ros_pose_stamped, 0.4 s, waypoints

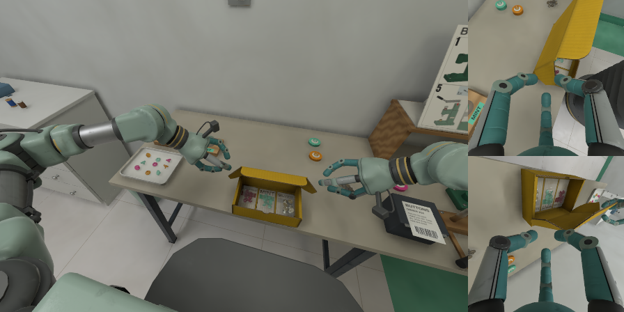R 486 -147 170, 20 67 -71, 29 66 70, 32, tips 0 -24 147, 21 12 147, -20 12 146. L 465 160 174, 29 -64 -71, -66 -67 34, 33, tips 0 24 146, 21 -12 146, -21 -12 146. Base. Head 16 45. Camera 104 23 596, 68 20 -71, 28 -96 0
right_pose: {position: {x: 0.4857, y: -0.1468, z: 0.1701}, orientation: {x: 0.175, y: 0.909, z: 0.376, w: 0.036}}
right_gripper: {position: 0.0320}
right_thumb: {thumb_x: 0.0000, thumb_y: -0.0244, thumb_z: 0.1465}
right_index: {index_x: 0.0207, index_y: 0.0124, index_z: 0.1469}
right_middle: {middle_x: -0.0204, middle_y: 0.0117, middle_z: 0.1464}
left_pose: {position: {x: 0.4651, y: 0.1596, z: 0.1742}, orientation: {x: 0.878, y: -0.294, z: 0.257, w: 0.278}}
left_gripper: {position: 0.0326}
left_thumb: {thumb_x: 0.0000, thumb_y: 0.0242, thumb_z: 0.1462}
left_index: {index_x: 0.0214, index_y: -0.0119, index_z: 0.1465}
left_middle: {middle_x: -0.0212, middle_y: -0.0118, middle_z: 0.1463}
base: {forward: 0.0000, left: 0.0000, turn_left: 0.000}
head: {pan: 0.280, tilt: 0.785}

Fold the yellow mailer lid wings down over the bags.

right_pose: {position: {x: 0.4670, y: -0.1440, z: 0.1727}, orientation: {x: 0.050, y: 0.922, z: 0.361, w: 0.131}}
right_gripper: {position: 0.0319}
right_thumb: {thumb_x: 0.0000, thumb_y: -0.0243, thumb_z: 0.1465}
right_index: {index_x: 0.0203, index_y: 0.0119, index_z: 0.1469}
right_middle: {middle_x: -0.0213, middle_y: 0.0121, middle_z: 0.1462}
left_pose: {position: {x: 0.4458, y: 0.1546, z: 0.1710}, orientation: {x: 0.824, y: -0.411, z: 0.333, w: 0.203}}
left_gripper: {position: 0.0327}
left_thumb: {thumb_x: 0.0000, thumb_y: 0.0241, thumb_z: 0.1462}
left_index: {index_x: 0.0211, index_y: -0.0119, index_z: 0.1465}
left_middle: {middle_x: -0.0209, middle_y: -0.0118, middle_z: 0.1464}
base: {forward: 0.0002, left: 0.0000, turn_left: 0.000}
head: {pan: 0.282, tilt: 0.786}
